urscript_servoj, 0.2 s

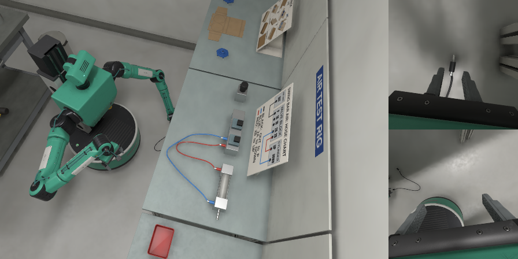R joints 107 60 -76 122 106 -106 64, 461 -277 805, 14 1 -99, 1 -100 -1, 110. L joints 32 45 -86 66 47 -48 132, 436 448 74, 0 21 -98, 100 -2 0, 35. Torso joints 256. Base. Camera 1002 -561 2177, -16 44 -89, 88 46 7
servoj([1.8633, 1.0545, -1.3227, 2.1215, 1.8475, -1.8440, 1.1092]) # right
rq_move(0) # right
servoj([0.5596, 0.7832, -1.5014, 1.1518, 0.8161, -0.8439, 2.2997]) # left
rq_move(173) # left
set_torso([0.256])
set_base([0.000, 0.000, 0.0000])

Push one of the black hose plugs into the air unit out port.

servoj([0.5421, 0.7392, -1.4965, 1.0673, 0.8199, -0.8060, 2.2748]) # left
rq_move(178) # left
set_base([0.000, 0.000, 0.0001])
